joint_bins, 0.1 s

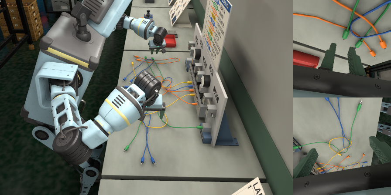R joints 109 75 -57 113 115 -102 -45, 406 -342 239, 0 34 -94, -100 1 0, 110. L joints 116 69 -99 95 67 -102 131, 465 545 67, -14 48 -87, -96 -27 1, 26. Torso joints 415. Base. Camera 393 -1113 912, 1 80 -60, 100 0 2

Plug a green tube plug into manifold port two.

128 128 128 128 128 128 128 254 124 128 127 126 127 132 128 61 128 128 128 128
